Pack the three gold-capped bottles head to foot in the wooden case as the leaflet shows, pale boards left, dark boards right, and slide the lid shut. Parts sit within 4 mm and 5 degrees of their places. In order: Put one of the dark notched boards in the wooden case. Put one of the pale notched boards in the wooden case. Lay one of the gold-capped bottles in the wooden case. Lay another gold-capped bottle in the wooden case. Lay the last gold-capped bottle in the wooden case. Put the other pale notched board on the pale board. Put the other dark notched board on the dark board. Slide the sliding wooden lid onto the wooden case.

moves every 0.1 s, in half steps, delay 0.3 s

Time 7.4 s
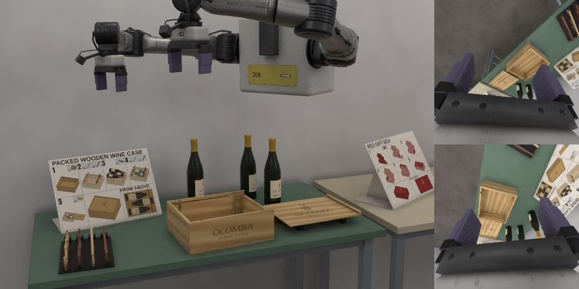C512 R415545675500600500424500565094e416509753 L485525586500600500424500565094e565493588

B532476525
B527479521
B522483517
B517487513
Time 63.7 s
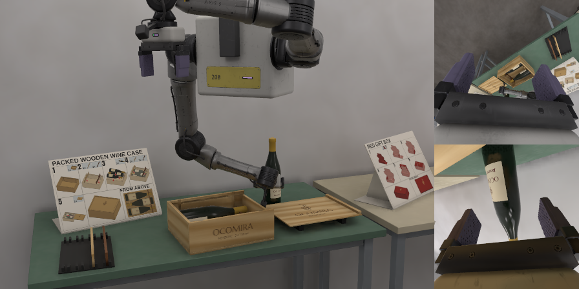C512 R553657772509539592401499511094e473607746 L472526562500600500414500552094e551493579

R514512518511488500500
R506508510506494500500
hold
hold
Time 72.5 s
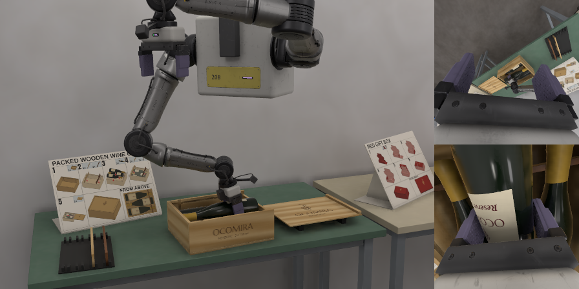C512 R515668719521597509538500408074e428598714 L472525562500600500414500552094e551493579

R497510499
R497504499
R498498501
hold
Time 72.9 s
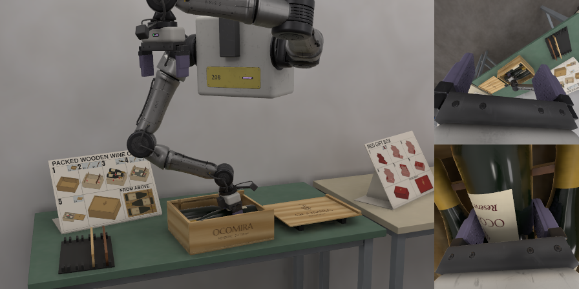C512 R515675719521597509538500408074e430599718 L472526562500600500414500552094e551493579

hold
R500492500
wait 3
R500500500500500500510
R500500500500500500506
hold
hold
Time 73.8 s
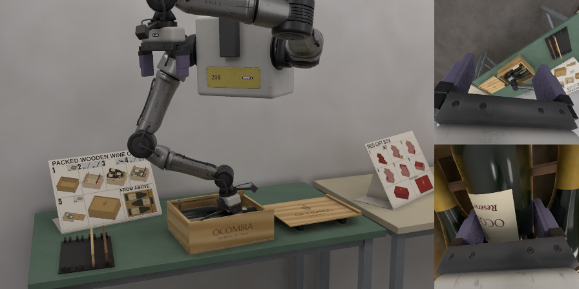C512 R515677719521597509538500408074e431599718 L472526562500600500414500552094e551493579

R497498499
R497490499
R498472501
R500448500
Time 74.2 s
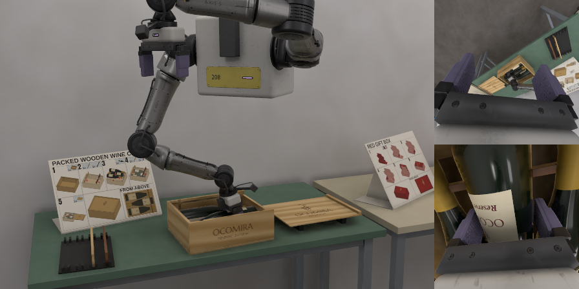C512 R515677719521597508538500408080e431599718 L472526562500600500414500552094e551493579

R497426499
R495410498500502500500
R488406496500506500460
R473418491501512502460
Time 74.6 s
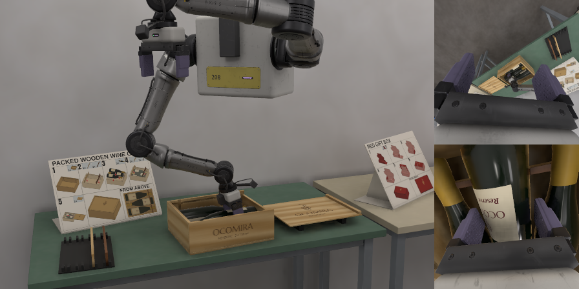C512 R515673719521597509538500408080e429598718 L472526562500600500414500552094e551493579

R452436482501518502460e451468506
R430456474501526504500
R415474469502532506465
R407486466504536505500
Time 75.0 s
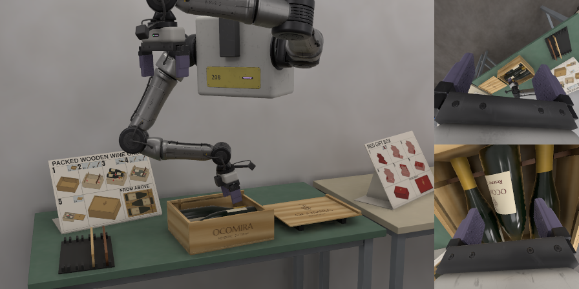C512 R513655718521597508536500407080e422595719 L472526562500600500414500552094e551493579

R403492465504538505500
R400494464502538506500
R401496466502538506500
R400500464502538506500
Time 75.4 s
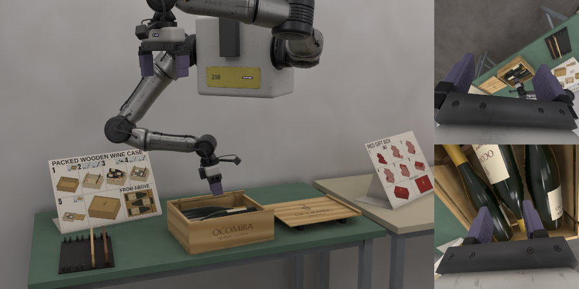C512 R496646712519598505514503401044e408585724 L472526562500600500414500552094e551493579

R400504464502538506500
R402506463502538506500
R403508465502538506500
R403512465502538506500e473454519
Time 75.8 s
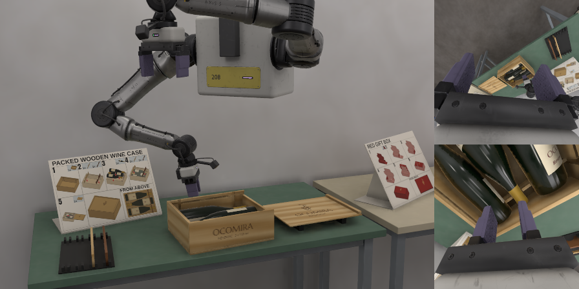C512 R476645705516599502486505401036e397572732 L472526562500600500414500552094e551493579

R401514466502538506500e477458513
R400516464502538506500
R403520465502538506500
R403522465502538506500
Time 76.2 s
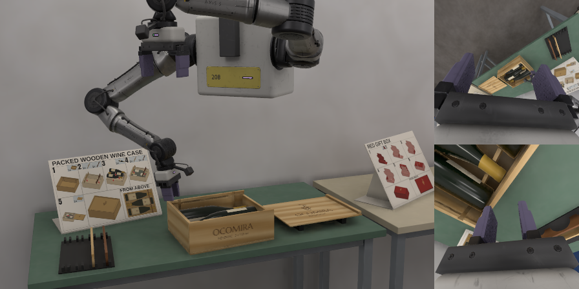C512 R455647697513599500460505409036e390562738 L472526562500600500414500552094e551493579

R400524464502538506500
R400528464502536506500
R401532468502536506500
R403534465502538506500
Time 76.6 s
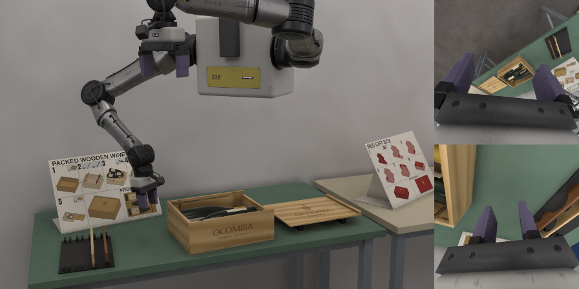C512 R437651691510600499439505421036e387556739 L472526562500600500414500552094e551493579

R401534466502538506500
R403538465502538506500
R408538467502536506500e504516462
R420536471502530506500
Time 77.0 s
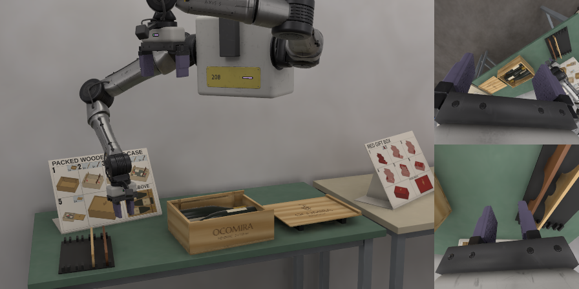C512 R414658683505600499418503443036e387556738 L472526562500600500414500552094e551493579

R433528477501524504500
R456520485501518504500
R473512491501512502500
R490506495
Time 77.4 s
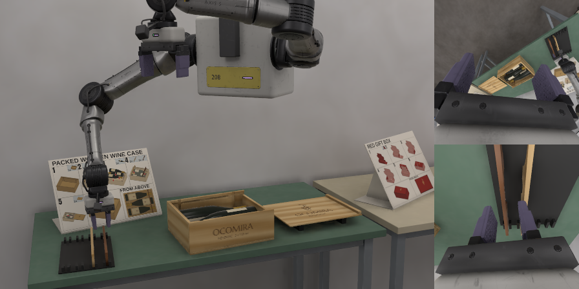C512 R395665676501600500406501465036e388559731 L472526562500600500414500552094e551493579

hold
hold
hold
R498516501
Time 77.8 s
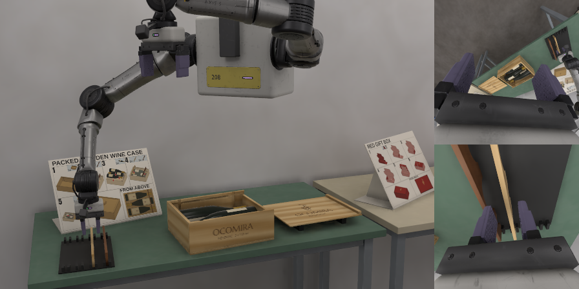C512 R389668673501600500403501474036e389561728 L472526562500600500414500552094e551493579

R499532503501500502483
R503546501
R503550501
R500538500
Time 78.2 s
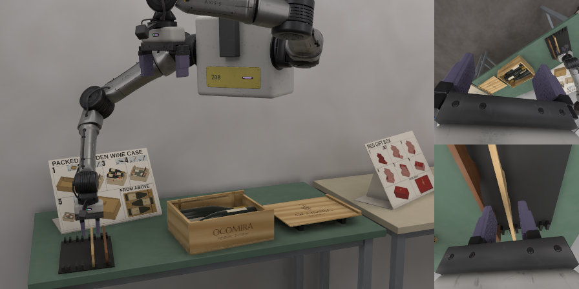C512 R388670674500600500403500474036e389561727 L472526562500600500414500552094e551493579

R499524503
R498510501498500501500
hold
hold
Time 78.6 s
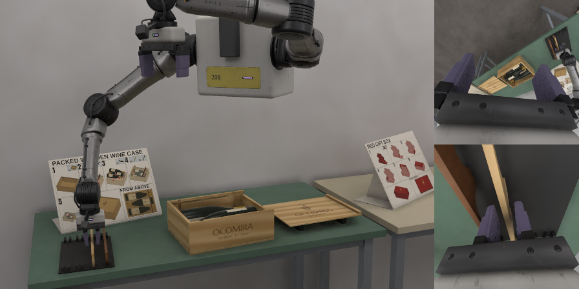C512 R389679674500600500403500474022e393568724 L472526562500600500414500552094e551493579

R500498500500500500481
hold
R500500500
hold
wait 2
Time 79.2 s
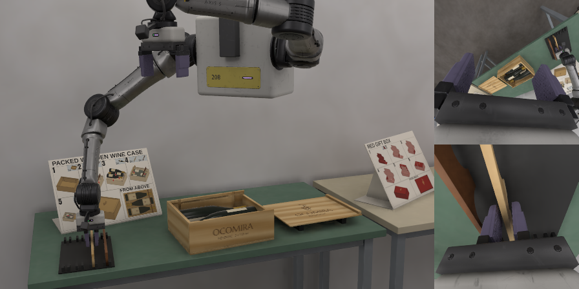C512 R389680674500600500403499474019e394568724 L472526562500600500414500552094e551493579

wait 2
R500488500
R500474500
R498450501
R499432498
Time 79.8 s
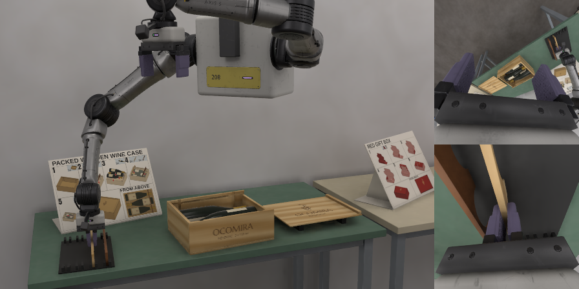C512 R389680674500600500403499474008e394569724 L472526562500600500414500552094e551493579

R499410498e466438533
R502398499
R512398504
R527408509501498497500
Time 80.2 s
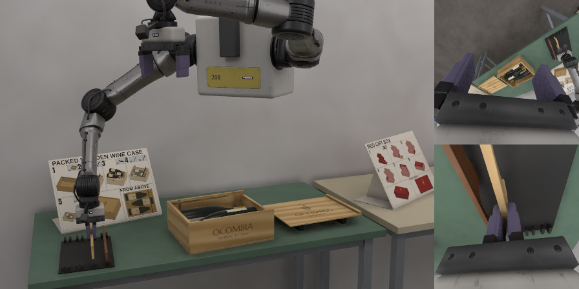C512 R389673674499600500403499474008e390563728 L472526562500600500414500552094e551493579

R549424515499496498500
R566438521
R586454528499496498500
R599466532499496498500
